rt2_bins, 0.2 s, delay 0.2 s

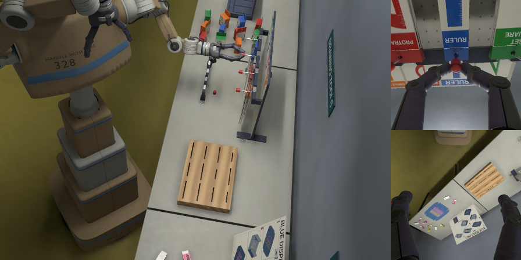R 253 49 702, 9 0 -100, 0 100 0, 126, tips 0 -74 146, 0 74 147. L 176 714 266, 67 74 2, -74 67 0, 9, tips 0 13 146, 0 -12 146. Base. Camera 1230 -344 1729, -45 36 -82, 54 84 7

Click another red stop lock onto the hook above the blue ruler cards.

0 128 128 128 128 128 128 0 128 128 128 128 128 128 128 128 128 128 128 128 206 128 135 128 128 121 128 128 128 128
